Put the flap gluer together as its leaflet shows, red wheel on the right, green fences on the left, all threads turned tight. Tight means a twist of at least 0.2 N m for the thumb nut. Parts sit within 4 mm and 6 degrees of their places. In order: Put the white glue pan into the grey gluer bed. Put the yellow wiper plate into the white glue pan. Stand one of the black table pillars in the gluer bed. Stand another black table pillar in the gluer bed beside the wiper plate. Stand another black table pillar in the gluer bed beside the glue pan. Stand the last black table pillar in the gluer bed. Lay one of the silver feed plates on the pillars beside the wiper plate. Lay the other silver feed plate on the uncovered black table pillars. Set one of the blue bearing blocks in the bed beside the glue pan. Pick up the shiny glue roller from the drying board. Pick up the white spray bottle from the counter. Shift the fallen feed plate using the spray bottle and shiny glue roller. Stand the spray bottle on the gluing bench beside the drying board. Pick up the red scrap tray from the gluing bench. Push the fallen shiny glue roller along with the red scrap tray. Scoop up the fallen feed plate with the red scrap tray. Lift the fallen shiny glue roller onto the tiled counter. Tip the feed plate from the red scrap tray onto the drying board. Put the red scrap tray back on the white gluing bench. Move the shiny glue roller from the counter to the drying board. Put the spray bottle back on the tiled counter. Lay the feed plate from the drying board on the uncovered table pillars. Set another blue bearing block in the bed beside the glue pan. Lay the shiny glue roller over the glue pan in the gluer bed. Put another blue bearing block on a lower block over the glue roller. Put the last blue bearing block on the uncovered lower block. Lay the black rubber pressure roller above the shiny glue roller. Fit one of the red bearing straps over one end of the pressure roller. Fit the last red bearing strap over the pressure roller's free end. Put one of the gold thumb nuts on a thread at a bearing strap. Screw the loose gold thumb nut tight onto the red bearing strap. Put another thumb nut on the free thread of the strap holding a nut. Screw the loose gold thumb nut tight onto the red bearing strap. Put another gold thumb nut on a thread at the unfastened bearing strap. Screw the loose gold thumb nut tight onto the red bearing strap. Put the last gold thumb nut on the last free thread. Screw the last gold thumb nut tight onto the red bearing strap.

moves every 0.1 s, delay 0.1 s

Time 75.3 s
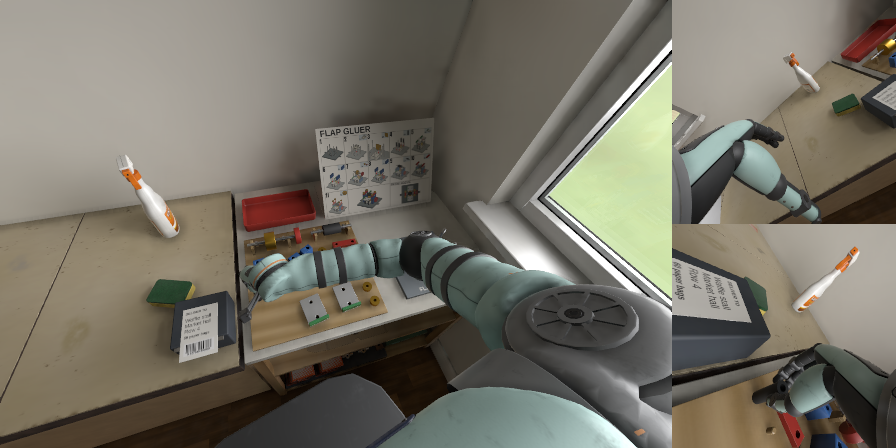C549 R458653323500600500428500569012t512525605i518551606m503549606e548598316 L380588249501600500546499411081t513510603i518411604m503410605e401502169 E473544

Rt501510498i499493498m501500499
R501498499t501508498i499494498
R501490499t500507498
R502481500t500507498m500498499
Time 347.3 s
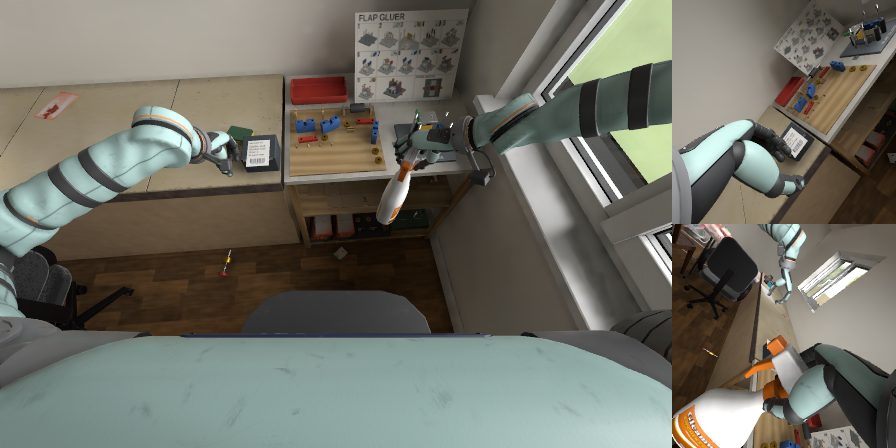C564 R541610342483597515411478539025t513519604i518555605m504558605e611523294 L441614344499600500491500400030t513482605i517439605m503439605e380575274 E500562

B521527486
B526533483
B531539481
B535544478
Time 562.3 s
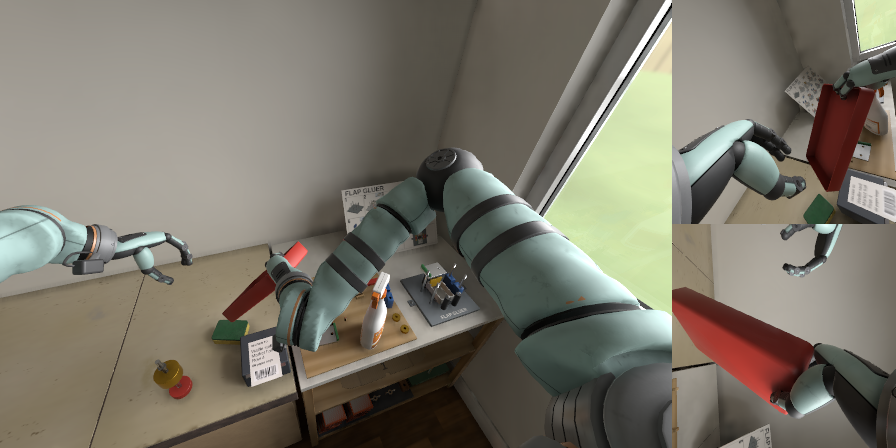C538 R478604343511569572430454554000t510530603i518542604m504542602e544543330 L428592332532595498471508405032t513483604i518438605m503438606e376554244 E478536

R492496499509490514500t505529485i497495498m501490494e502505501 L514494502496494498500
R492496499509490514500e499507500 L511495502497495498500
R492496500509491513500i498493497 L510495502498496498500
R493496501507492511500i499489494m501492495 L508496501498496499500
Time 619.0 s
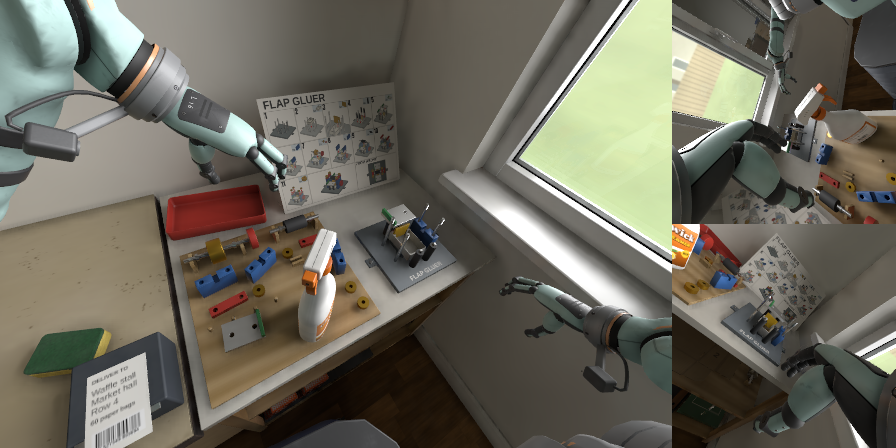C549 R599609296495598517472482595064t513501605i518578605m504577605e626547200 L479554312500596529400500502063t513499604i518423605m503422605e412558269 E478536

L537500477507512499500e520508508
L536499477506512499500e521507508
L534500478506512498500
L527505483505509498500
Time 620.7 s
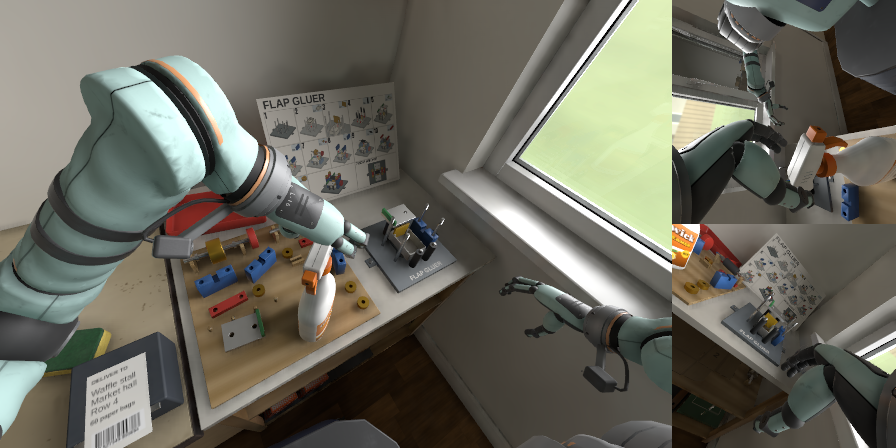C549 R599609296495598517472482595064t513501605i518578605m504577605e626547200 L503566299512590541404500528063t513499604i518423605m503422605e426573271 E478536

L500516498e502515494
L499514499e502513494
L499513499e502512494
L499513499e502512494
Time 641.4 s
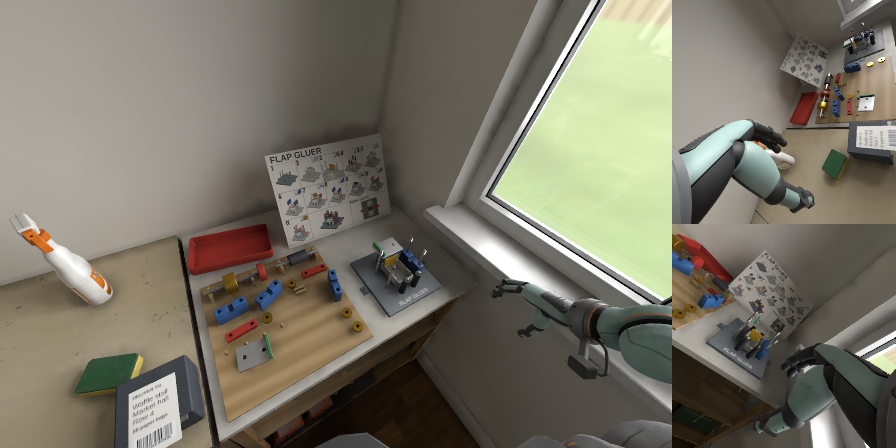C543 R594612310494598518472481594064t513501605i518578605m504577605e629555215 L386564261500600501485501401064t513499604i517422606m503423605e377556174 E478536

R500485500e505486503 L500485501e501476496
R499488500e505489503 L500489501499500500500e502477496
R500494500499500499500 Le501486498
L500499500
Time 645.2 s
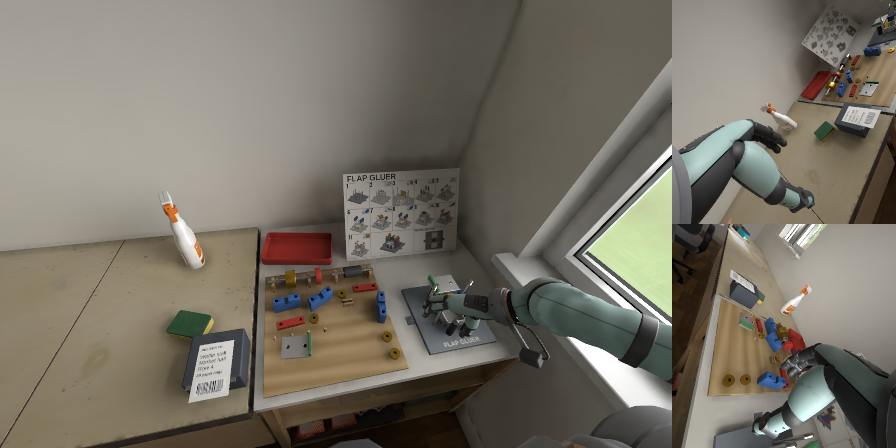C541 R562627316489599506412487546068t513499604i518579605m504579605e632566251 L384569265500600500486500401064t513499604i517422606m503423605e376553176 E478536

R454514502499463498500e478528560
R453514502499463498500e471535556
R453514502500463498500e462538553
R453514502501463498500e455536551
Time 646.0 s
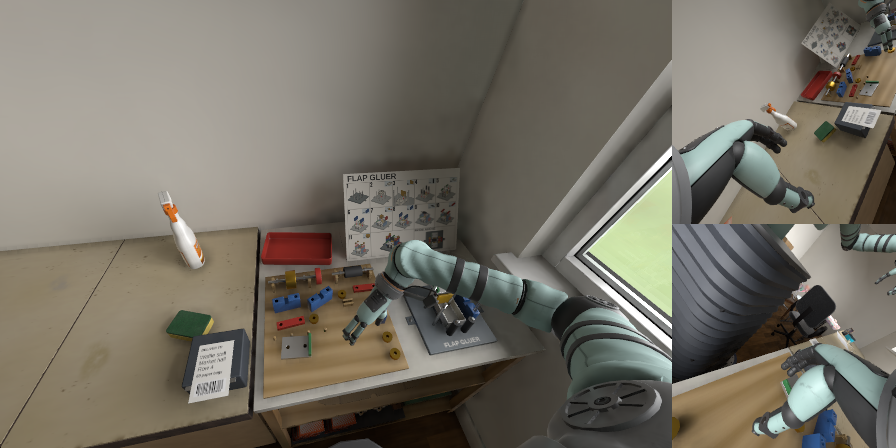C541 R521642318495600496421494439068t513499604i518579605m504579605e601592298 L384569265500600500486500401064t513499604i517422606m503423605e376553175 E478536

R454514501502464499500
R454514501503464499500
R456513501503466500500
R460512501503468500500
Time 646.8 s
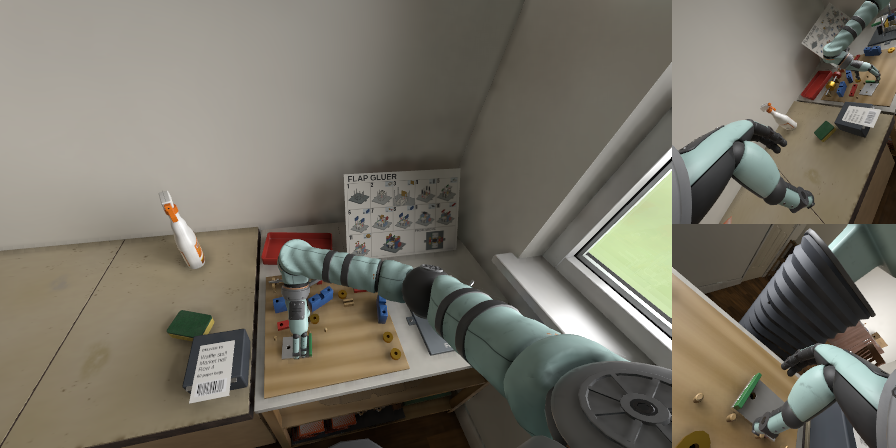C541 R486654320500600499506499400068t513499604i518579605m504579605e546595314 L385569265500600500486500401064t513499604i517422606m503423605e377553175 E478536

R501501500501500501500
R502500499
hold
hold
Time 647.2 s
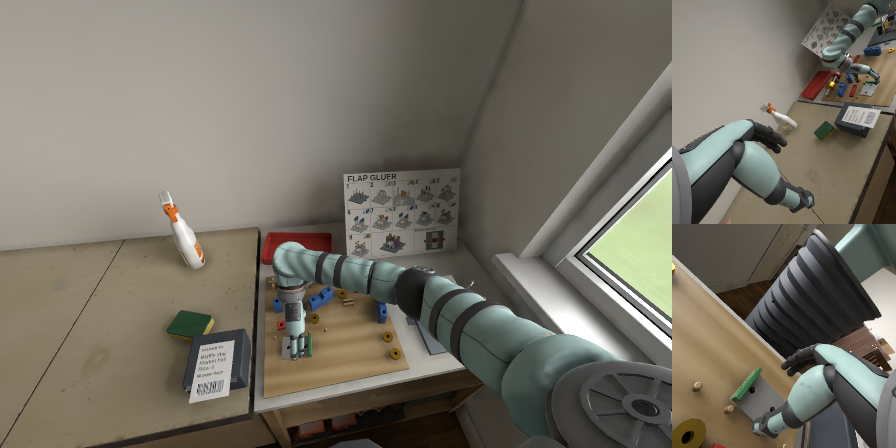C541 R485656320500600500508500400068t513499604i518579605m504579605e544595313 L385569265500600500486500401064t513499604i517422606m503423605e376553175 E478536

hold
hold
hold
R503499500
hold
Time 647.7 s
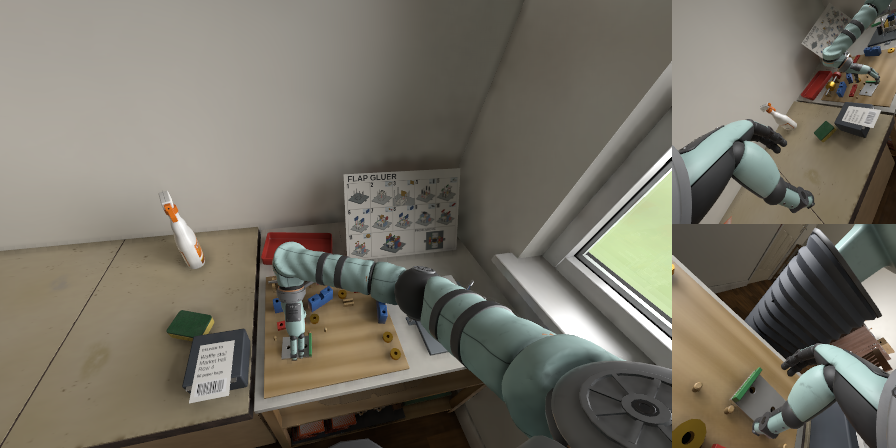C541 R485656320500600500508500400068t513499604i518579605m504579605e544595313 L385569265500600500486500401064t513499604i517422606m503423605e376553175 E478536

R502499500
hold
hold
R501505499
R501513498
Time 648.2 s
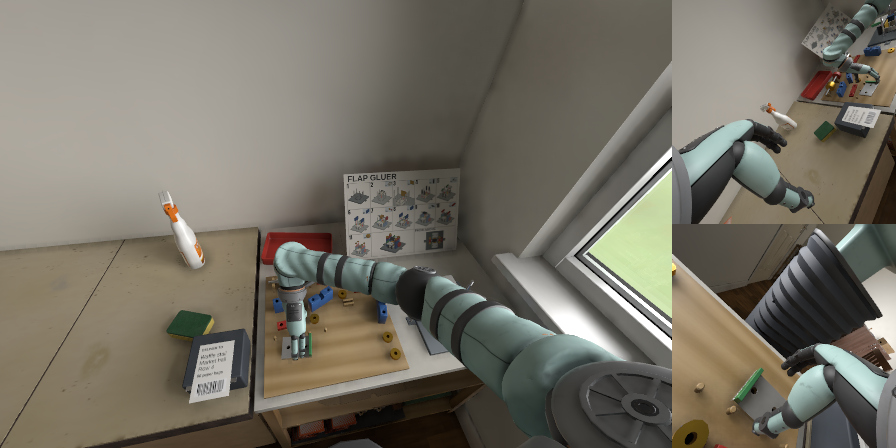C541 R486656320500600500508500400068t513499604i518579605m504579605e544595313 L385569265500600500486500401064t513499604i517422606m503423605e376553175 E478536

R501518498
R501520499
R501516499500500500500
R501511499
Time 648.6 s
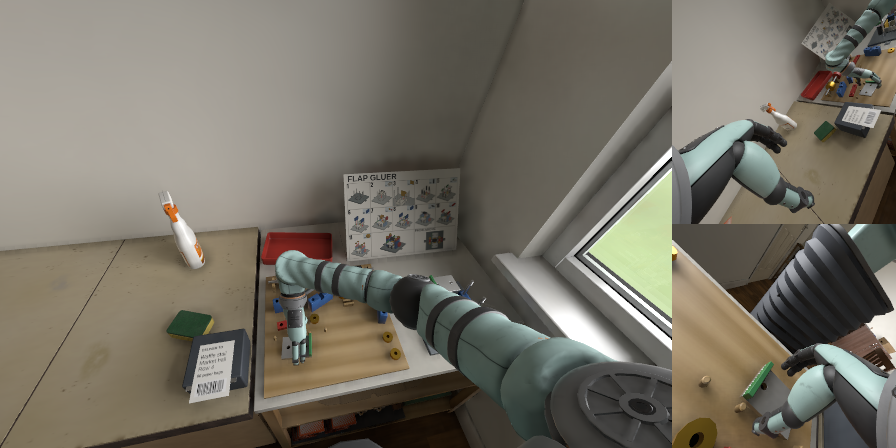C541 R485664320500600500508500400068t513499604i518579605m504579605e541598310 L385569265500600500486500401064t513499604i517422606m503423605e376553175 E478536

R501505499
hold
Rt500505500i500495500m500494500
hold
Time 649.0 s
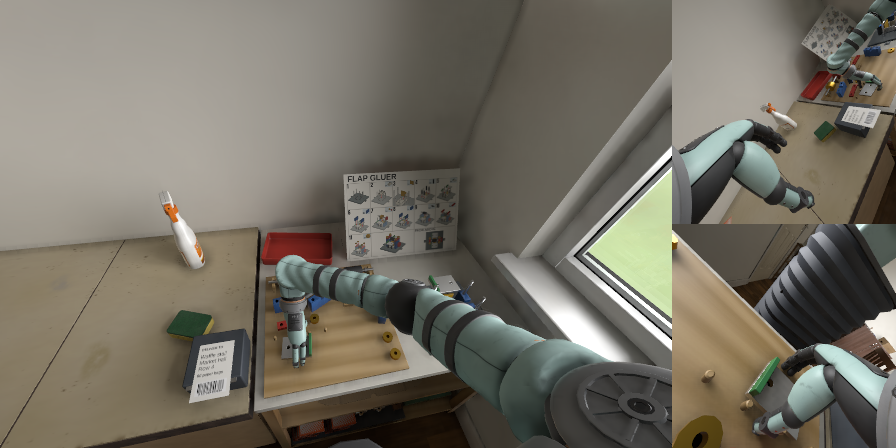C541 R485667320500600499508499400068t513499604i518579605m504579605e539599309 L385569265500600500486500401064t513499604i517422606m503423605e376553175 E478536

Rt500505500i500495500
Rt500506500i500494500m500495501
Rt500506500m500495501
R502501500t500506500i500494500
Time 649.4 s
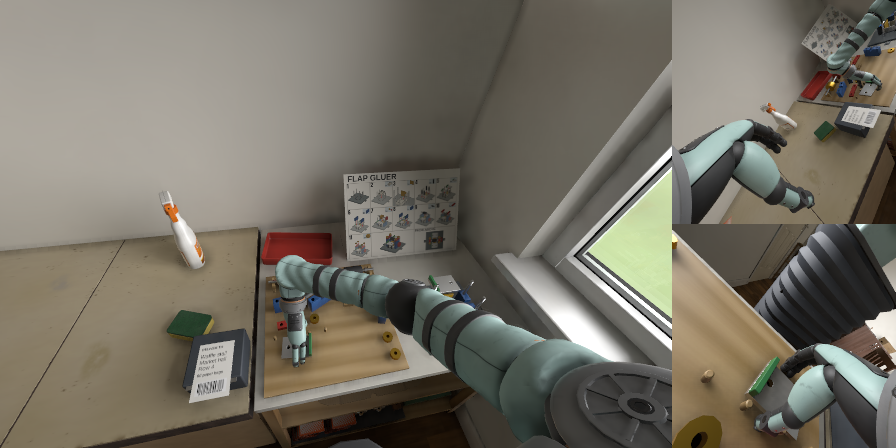C541 R485667320500600499508499400060t513502604i518575605m504576605e539599309 L385569265500600500486500401064t513499604i517422606m503423605e376553175 E478536

Rt500506500i500494500m500495500
Ri500495500
Rt500501500i500499500
Rm500495500
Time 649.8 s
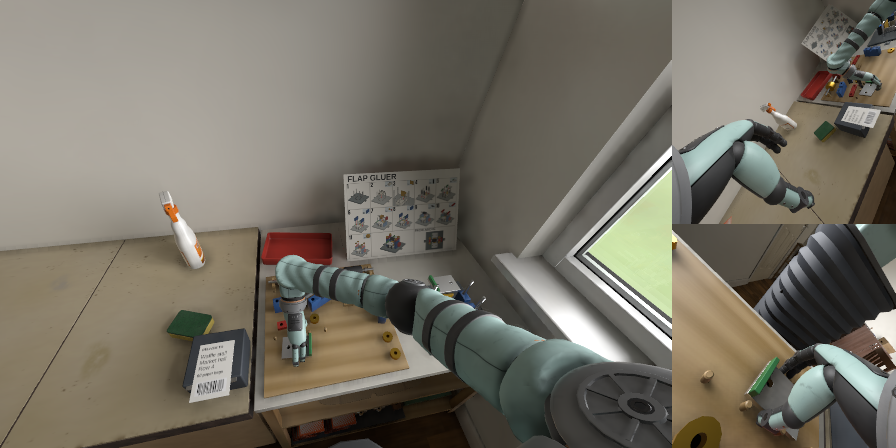C541 R485667320500600499508499400053t513506604i518570605m504573605e539599309 L385569265500600500486500401064t513499604i517422606m503423605e376553176 E478536

Rm500495500
hold
Rm500495500
Rt500510500i500494500m500498500
Rt501520498i500488499m500495499
Rt502528496i500483498m500492499
R502499500t502526496
R502496500t502526496i499482498m500490499
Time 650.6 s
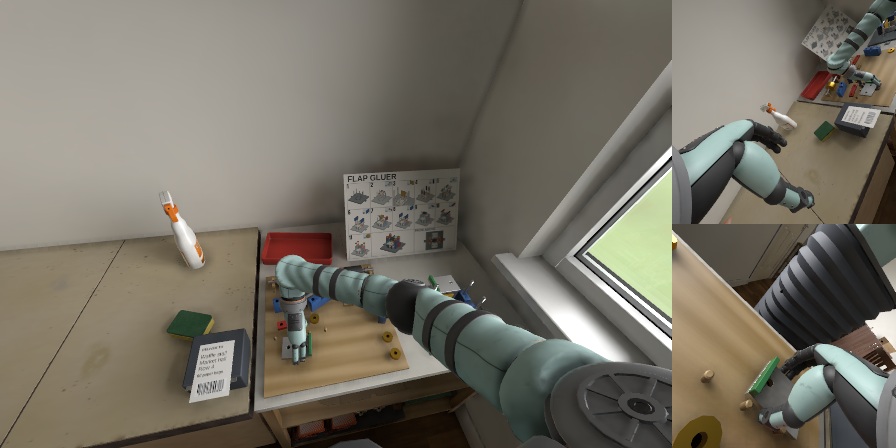C541 R485667320500600500508500400049t513508604i518569605m504570605e539599309 L385569265500600500486500401064t513499604i517422606m503423605e376553175 E478536

R501492500i499482497
R501487499t502526495
R501486499
R501489500
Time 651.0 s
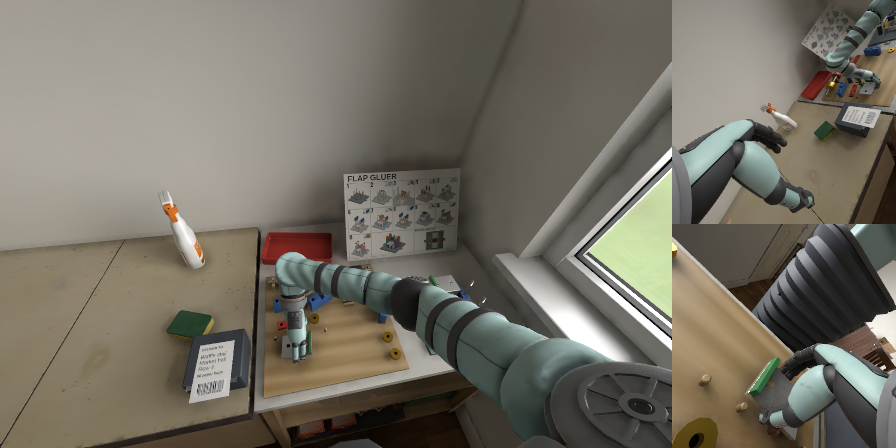C541 R486663319500600500508500400048t512508605i518569605m504569605e541598310 L385569265500600500486500401064t513499604i517422606m503423605e376553175 E478536

R501492500
hold
hold
hold
R502493499500501500500
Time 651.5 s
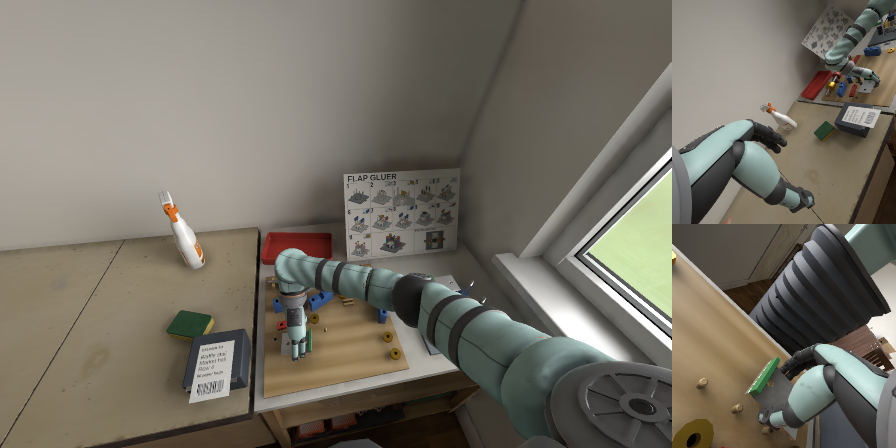C541 R486661319500600500508500400048t512508604i518569605m504569605e542597311 L385569265500600500486500401064t513499604i517422606m503423605e376553175 E478536

R505488500500503500500
R513490501500509500500
R520494502500515500500
R527497502500521500500
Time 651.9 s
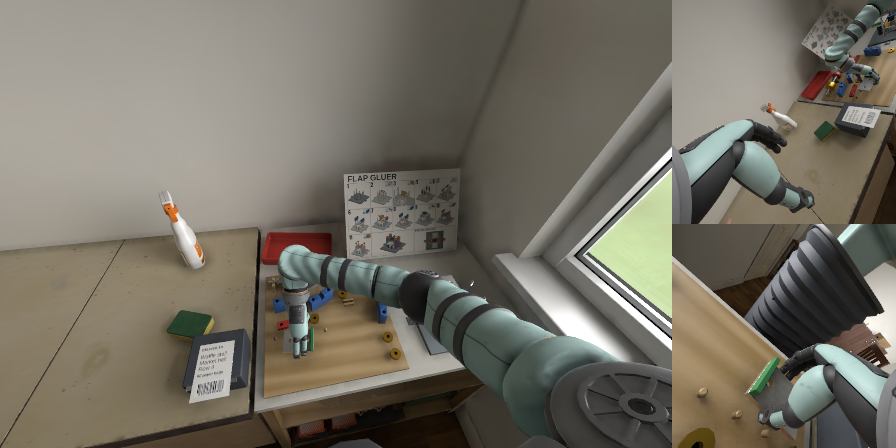C541 R488658320500600500501500400048t512508604i518569605m504569605e548597312 L385569265500600500486500401064t513499604i517422606m503423605e377553175 E478536

R531498502500525500500
R533498503500527501500
R533498503499527501500
R533498503499527500500
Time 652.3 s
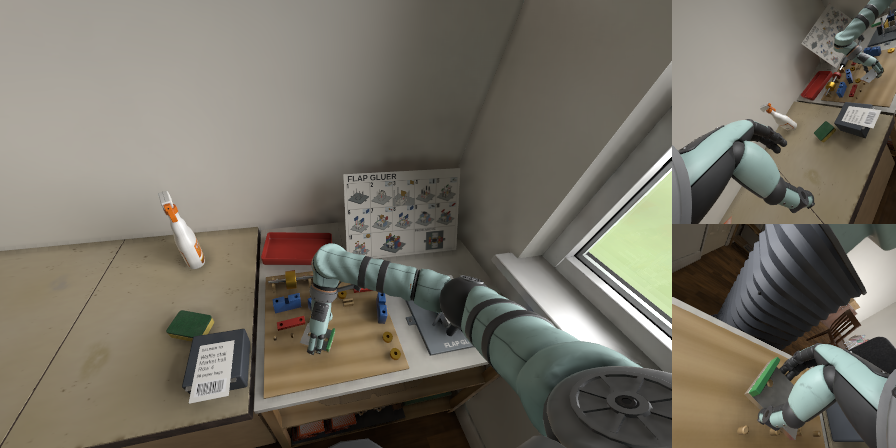C541 R500657321500600501465501406048t512508604i518569605m504569605e568599310 L384569265500600500486500401064t513499604i517422606m503423605e376553175 E478536

R533498503500526500500e543503481
R530498503500524500500
R527499503500522500500
R521499502500517500500
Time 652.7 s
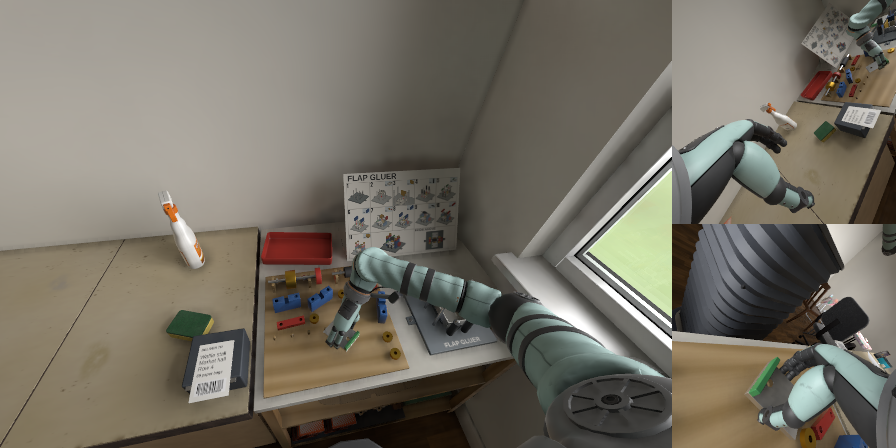C541 R514657322500600500431500427048t513508604i518569605m504569605e587599302 L384569265500600500486500401064t513499604i517422606m503423605e376553175 E478536

R513499501500511500500
R507499500500505500500
hold
hold
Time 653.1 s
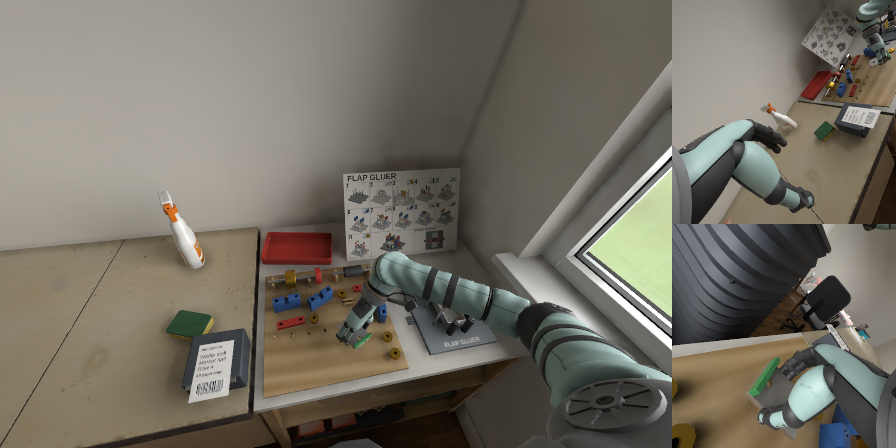C541 R520657323500600500419500441048t513508604i518569605m504569605e595598298 L384569265500600500486500401064t513499604i517422606m503423605e376553175 E478536

hold
hold
R500498499
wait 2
R504492500500503500500
R510485500500508500500
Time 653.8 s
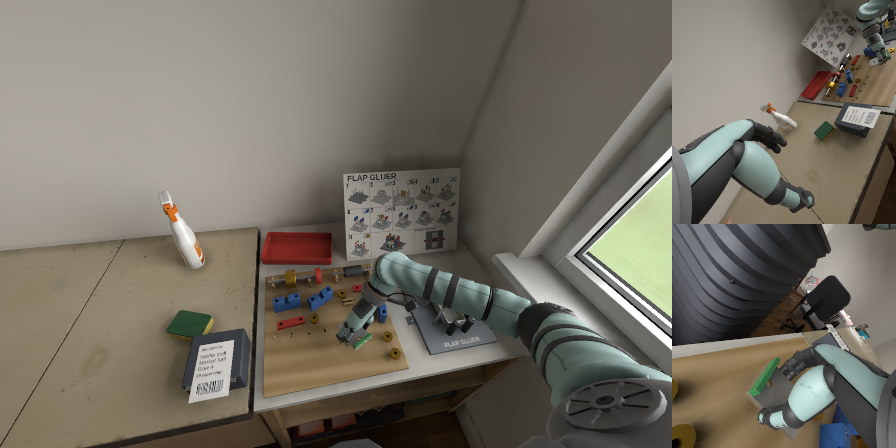C541 R520657323500600500419500441048t513508604i518569605m504569605e595598298 L384569265500600500486500401064t513499604i517422606m503423605e376553175 E478536

R520482501500516501500
R528481502500523501500
R532482502501525501500
R533484503501526500500
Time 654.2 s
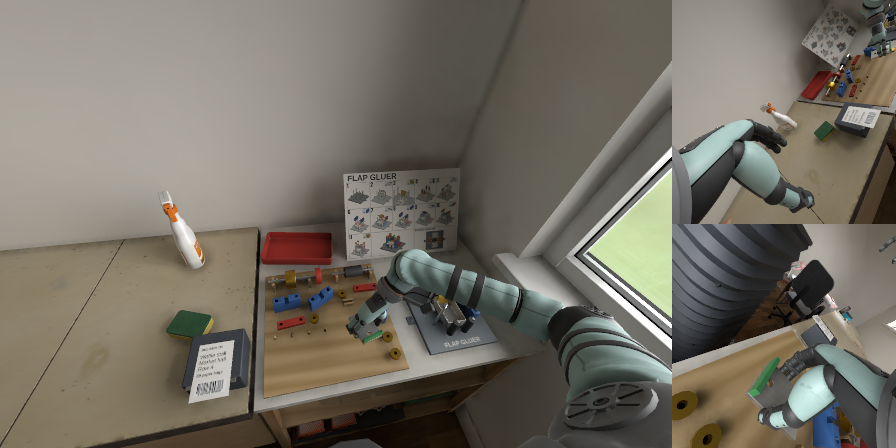C541 R528650324500600500408500462048t513508604i518569605m504569605e606593292 L384569265500600500486500401064t513499604i517422606m503423605e376553175 E478536

R532486503500526500500
R531487503500526501500
R532487503501526501500
R532487502501526500500e521477474
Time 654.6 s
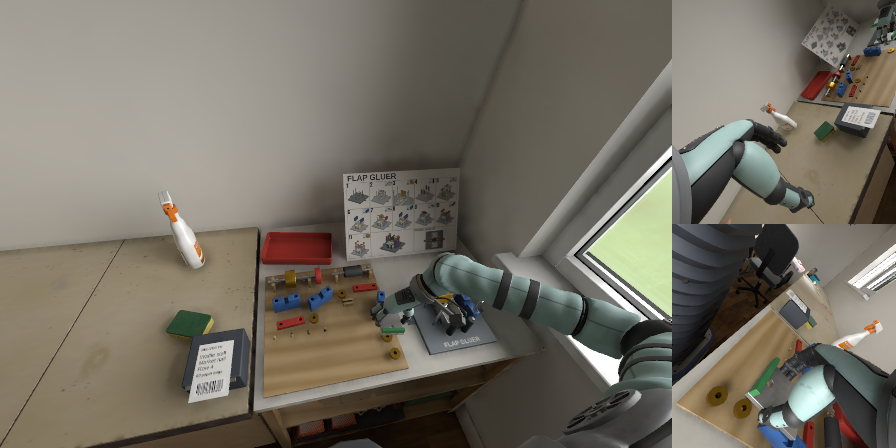C541 R542644326499600501400499501048t512508604i518569605m504569605e619583281 L384569265500600500486500401064t513499604i517422606m503423605e376553175 E478536

R532487502500526500500
R532488502500527500500
R532488502501526500500
R531487503501526499500e511483475
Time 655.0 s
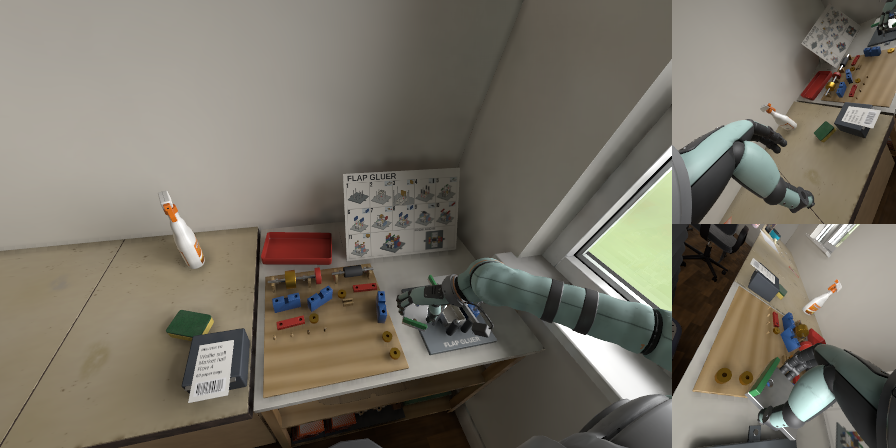C541 R557638327500600502409499541048t513508604i518569605m504569605e628571270 L384569265500600500486500401064t513499604i517422606m503423605e376553175 E478536

R531487503501526499500e508492473
R532488503501526500500e505501471
R532490503500527499500
R532491502500527499500
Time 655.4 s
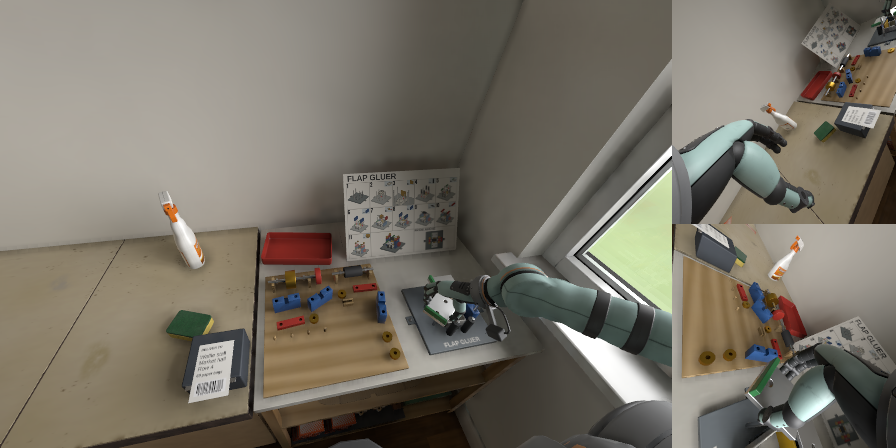C541 R571633329501600503432498574048t512508604i518569605m504569605e632567258 L384569265500600500486500401064t513499604i517422606m503423605e376553175 E478536

R533494503501527499500
R532499503501526499500
R526509502501522499500
R519519501500516499500
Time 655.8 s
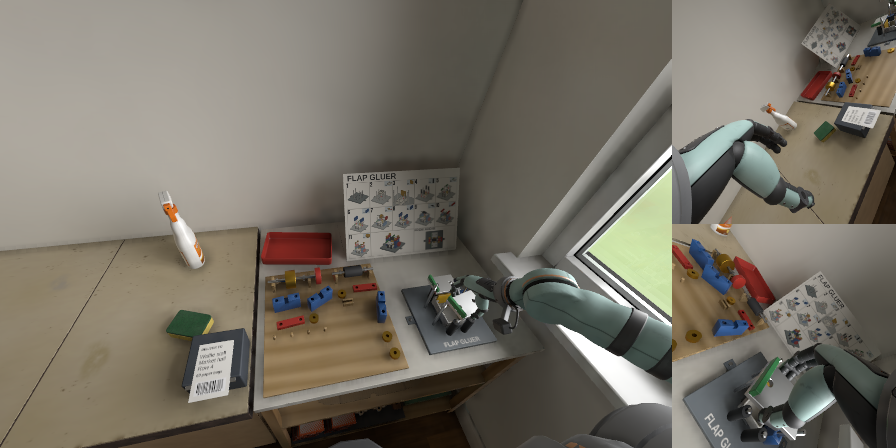C541 R585631330502600503467498594048t513508604i518569605m504569605e631572247 L384569265500600500486500401064t513499604i517422606m503423605e376553176 E478536

R511524501500509499500
R503525500
R500522499
R500516499
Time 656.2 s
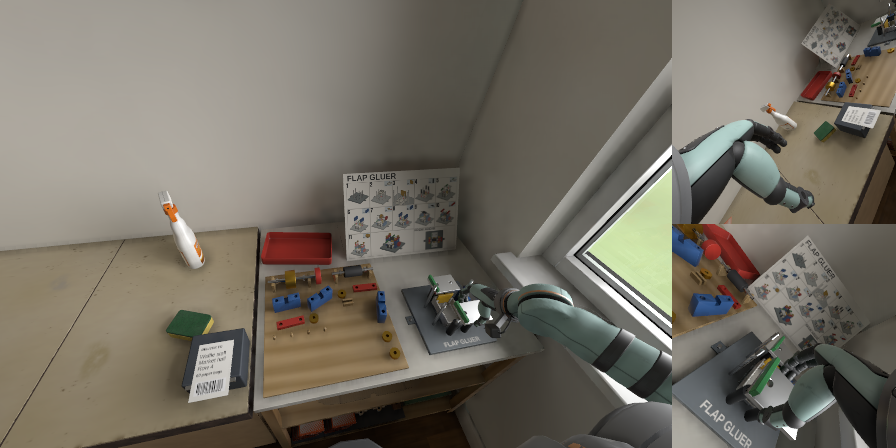C541 R590641331503600502482498598048t513508604i518569605m504569605e628581244 L384569265500600500486500401064t513499604i517422606m503423605e376553175 E478536

R500508499
hold
hold
hold
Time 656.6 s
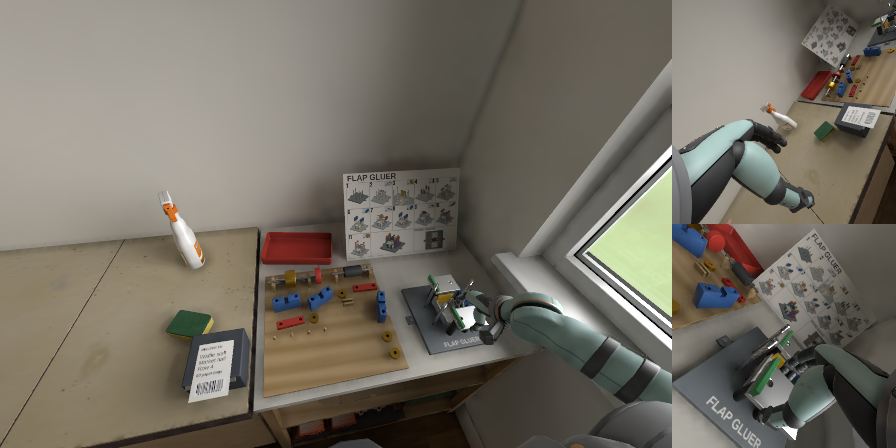C541 R590646331504600503482498598048t513508604i518569605m504569605e627585244 L384569265500600500486500401064t513499604i517422606m503423605e376553176 E478536

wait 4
R499500501499500500500
R499502501
R500503500499500499500
R500503500
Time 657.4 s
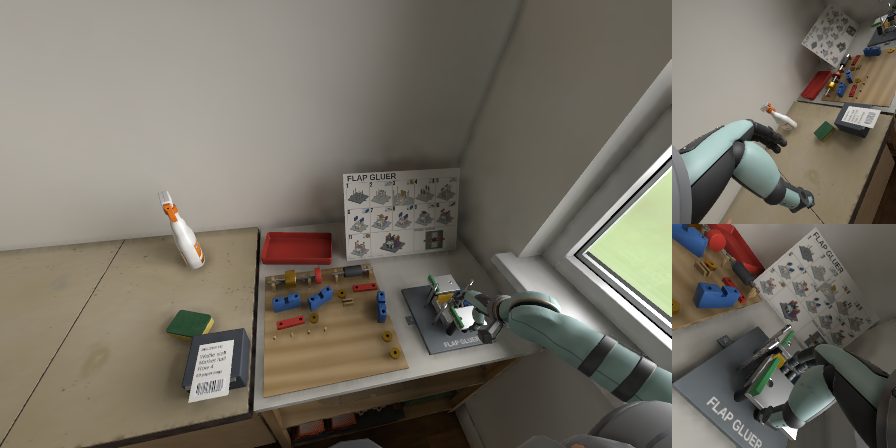C541 R590647331504600502482499598048t513508604i518569605m504569605e626585245 L384569265500600500486500401064t513499604i517422606m503423605e376553176 E478536

R500503500500500500500
R500503499
R500503499
R500503499
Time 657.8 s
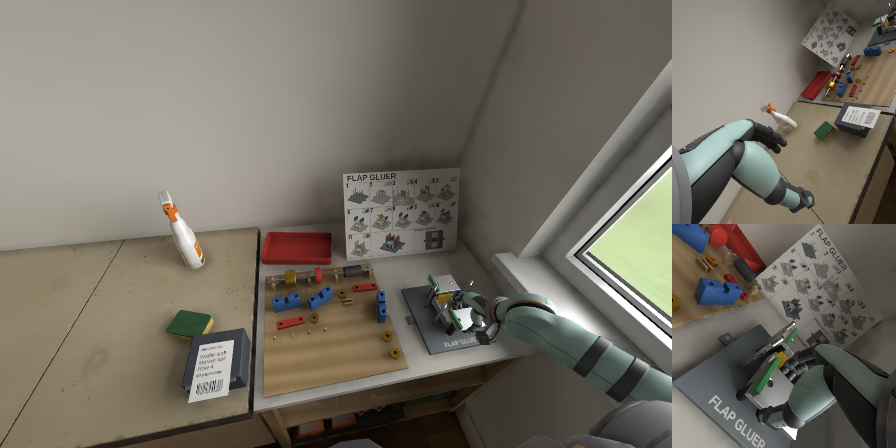C541 R590649331504600501482500598048t513508604i518569605m504569605e626586245 L384569265500600500486500401064t513499604i517422606m503423605e376553175 E478536

R500502500
hold
hold
R501499499t501520497i500487498m500493498
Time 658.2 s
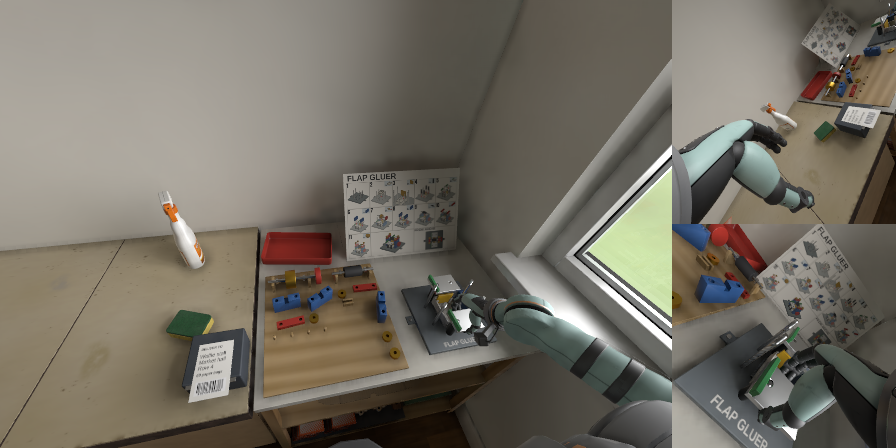C541 R590651331504600501482500598048t512508604i518569605m504569605e626587245 L384569265500600500486500401064t513499604i517422606m503423605e376553176 E478536

Rt500507500i500496500m500498500
Rt500499500i500501500m500501500
Rt500499500i500501500m500501500
Rt500499500i500502500m500502500
Rt500498500i500502500m500502500
Rt500495500i500506500m500506500
Rt500492500i500509500m500508500
Rt500494500i500507500
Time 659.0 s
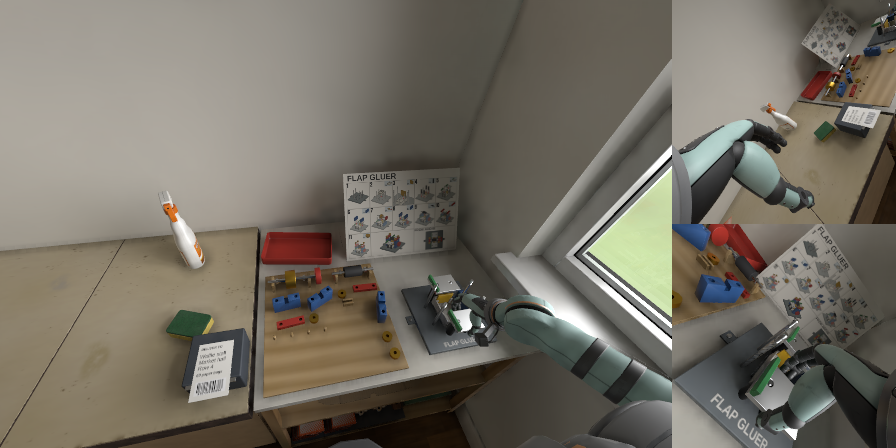C541 R590651331504600501482500598059t512503605i518574605m504575605e625587245 L384569265500600500486500401064t513499604i517422606m503423605e376553176 E478536

hold
R500498500
R500494500t500501500
R500489500
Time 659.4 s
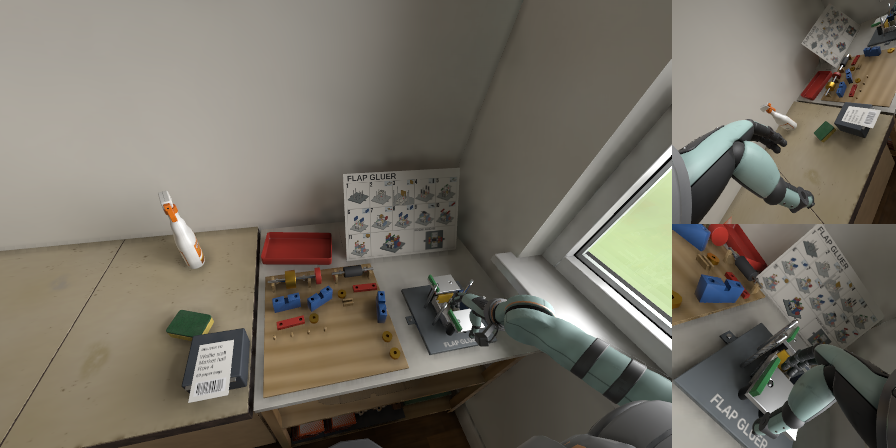C541 R590650331504600501482500598069t512498604i518580605m504579605e625587245 L384569265500600500486500401064t513499604i517422606m503423605e376553176 E478536

R500485499
R500482499
R500481499
R500482500
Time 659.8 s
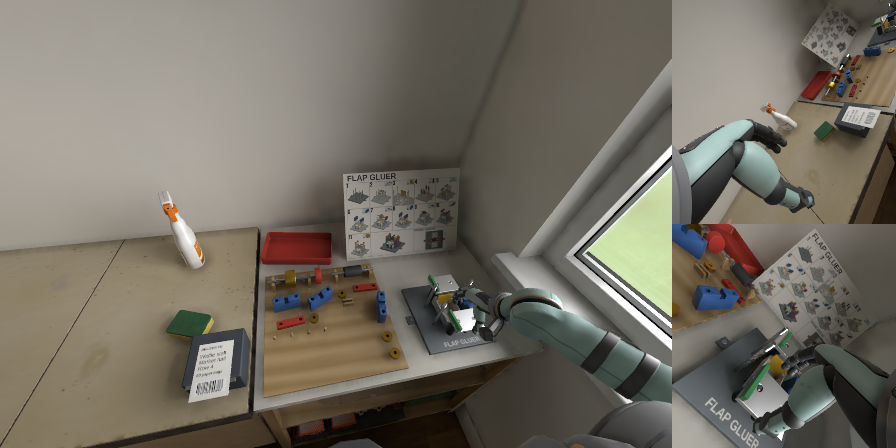C541 R590644331504600501482500598068t512499604i518580605m504580605e627584245 L384569265500600500486500401064t513499604i517422606m503423605e376553176 E478536

R500485500
R500488500
R500493499
hold
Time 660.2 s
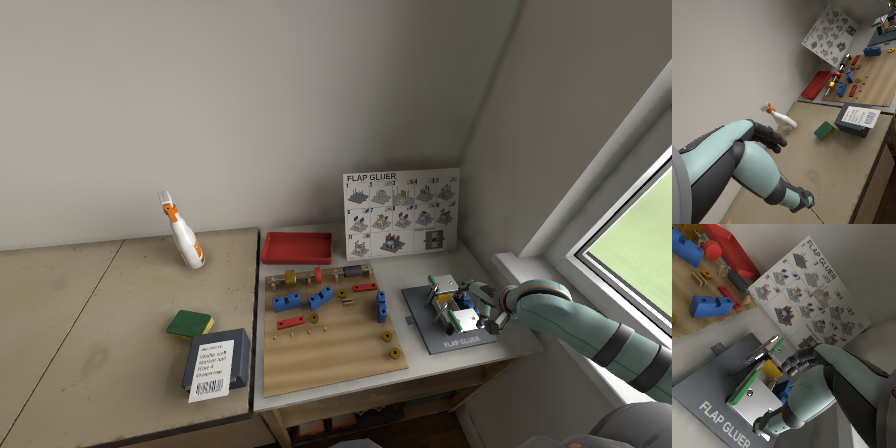C541 R590638331504600501482500598068t512499604i518580605m504580605e629579246 L384569265500600500486500401064t513499604i517422606m503423605e376553176 E478536

hold
hold
R498493501500497500500
R492489502500493500500t500503500i500497500m500497500
R480492505500485501500t500508500i500491500m500492500
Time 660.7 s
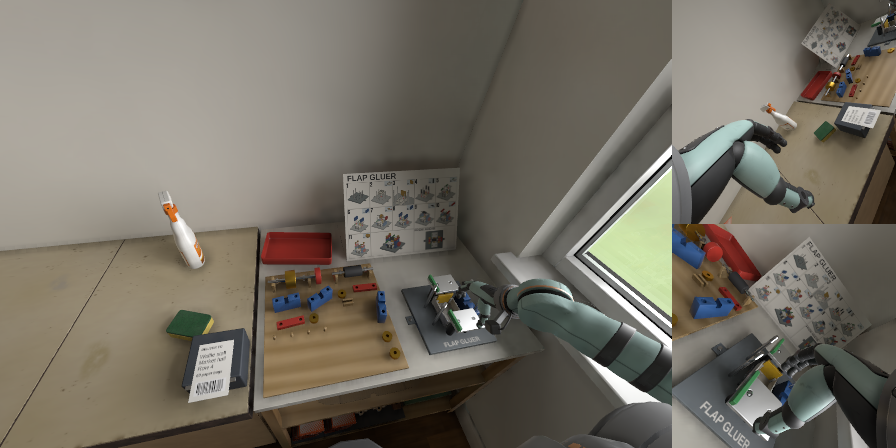C541 R589637331504600501480500598068t512499604i518580605m504580605e629578246 L384569265500600500486500401064t513499604i517422606m503423605e376553176 E478536

R469499508500476501500t500512500i500488500m500488500
R461507510499469501500t500512500i500488500m500488500e499489539
R457512512499466501500t500506500i500497500m500493500e494495545
R457515512499466501500t501506500i500496500m500498500e489501546
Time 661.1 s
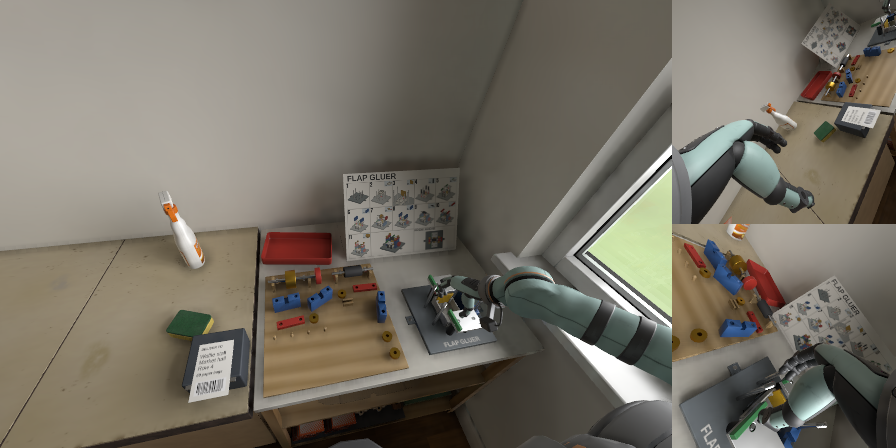C541 R577637335503600502449500586046t512510605i518568605m504569605e630573258 L384569265500600500486500401064t513499604i517422606m503423605e376553176 E478536

R458516512499466502500t501500500m500498500e483512544
R458517512499466501500t500503500i500496500m500497500e477525539
R457517511499466501500t500505499i500496499m500497499
R460515509499468501500t501515497i500490498m500494498
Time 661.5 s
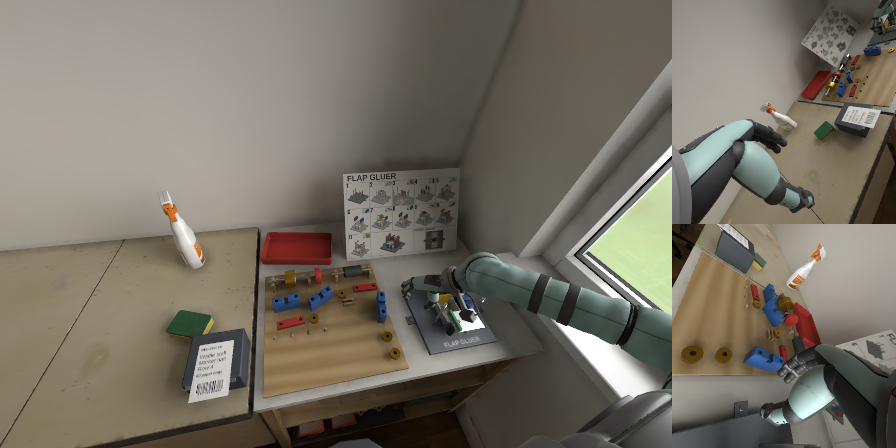C541 R558645340502600501413501549039t513513605i518565605m504565605e623579277 L384569265500600500486500401064t513499604i517422606m503423605e376553175 E478536

R466512508499473501500t500501500i500499500m500499500
R475508506500480501500t500507499i500495500m500497500
R484505503500488500500t499494501i500504501m500502501
R493503501500494500500
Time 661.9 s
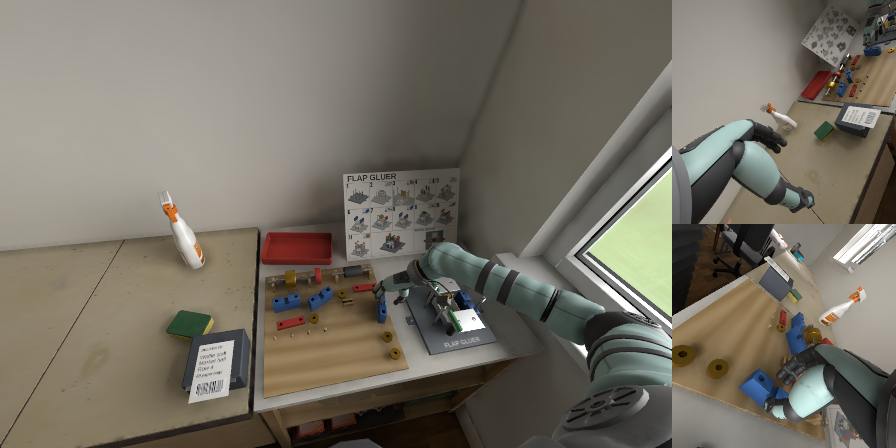C541 R543652344500600500400500510027t513520604i518560605m504561605e610590289 L384569265500600500486500401064t513499604i517422606m503423605e376553175 E478536

R499502500
R500501499
R501500499
hold
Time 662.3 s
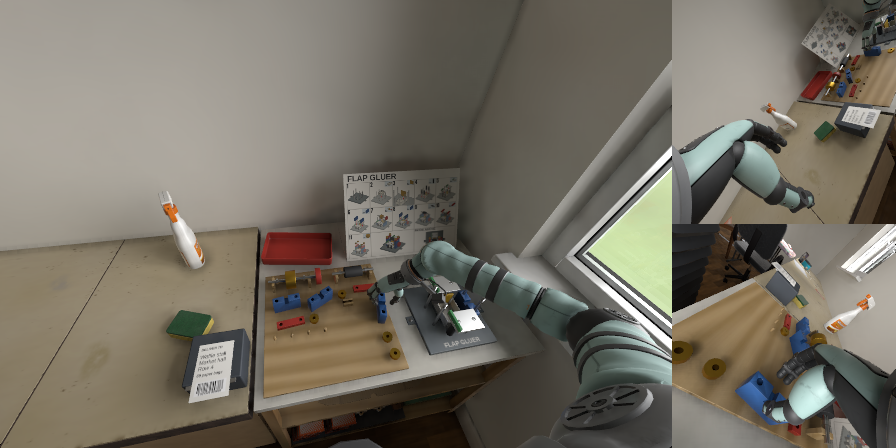C541 R541653345500600500400500504033t512517604i518562605m504563605e608591291 L384569265500600500486500401064t513499604i517422606m503423605e376553175 E478536

hold
hold
R500507499
R500516499500501500500
R500516500
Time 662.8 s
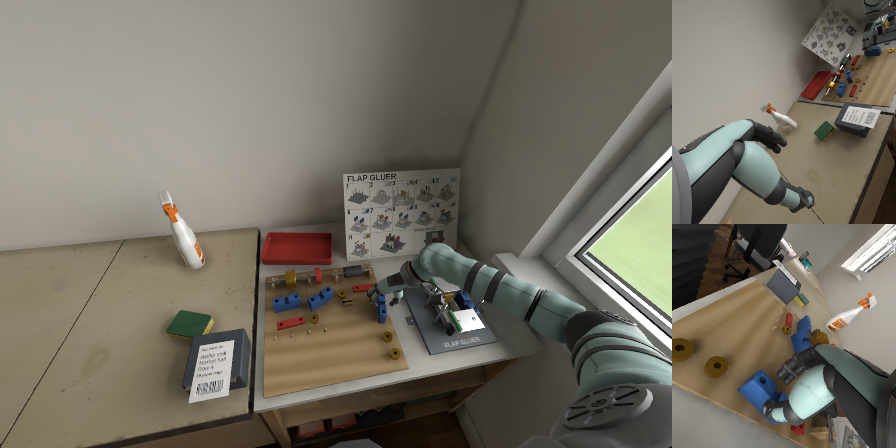C541 R541656345500600500400500505033t512516604i518562605m504563605e607592291 L384569265500600500486500401064t513499604i517422606m503423605e376553175 E478536

R500512500t500503500i500498500m500497500
R500506499t500505500i500495500m500495500
hold
R501499499t500504500i500495500m500495500
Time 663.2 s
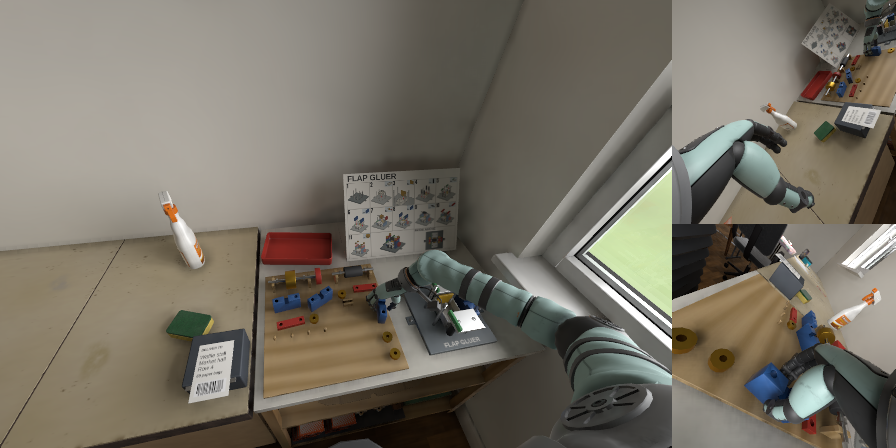C541 R541661344500600500400500505027t512519604i518559605m504559605e605595290 L384569265500600500486500401064t513499604i517422606m503423605e376553175 E478536

Rt500503500i500495500m500495500
Rt500503500i500495500m500495500
Rt500503500i500495500m500495500
Rt500503500i500495500m500495500
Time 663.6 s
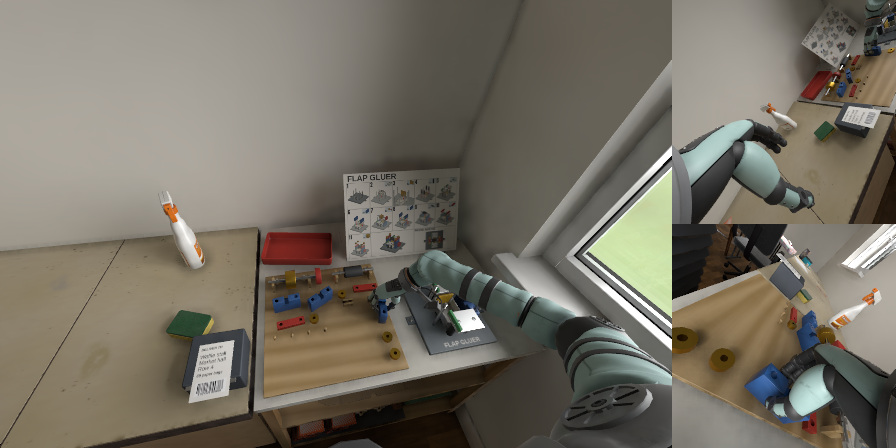C541 R541661344500600500400500505019t513523604i518554605m504554605e605596290 L384569265500600500486500401064t513499604i517422606m503423605e376553175 E478536

Ri500498499m500499499
Rt501510498i500495498m500498499
Rt502517495i499492497m500497498
Rt502517495i499490497m500495498
R500497500t501517494i499488496m500493497
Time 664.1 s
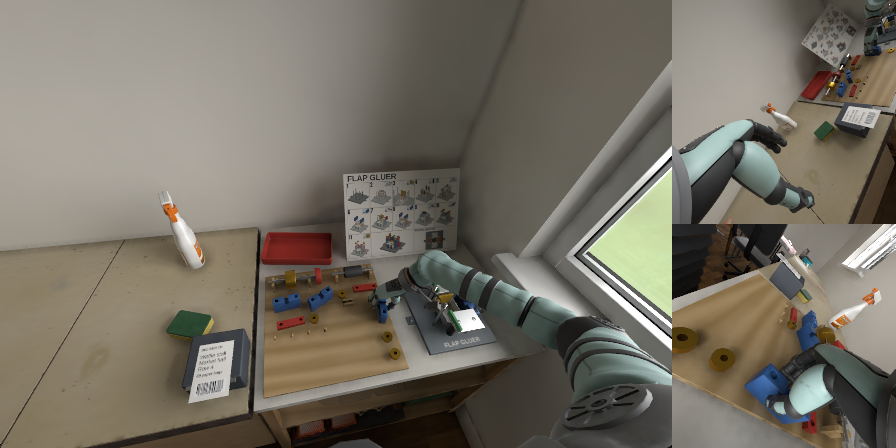C541 R541661344500600500400500505015t513525604i518552605m504553605e605596290 L384569265500600500486500401064t513499604i517422606m503423605e376553175 E478536

R502492499
R507484499500499500500
R515475498500497500500
R524468496500495500500
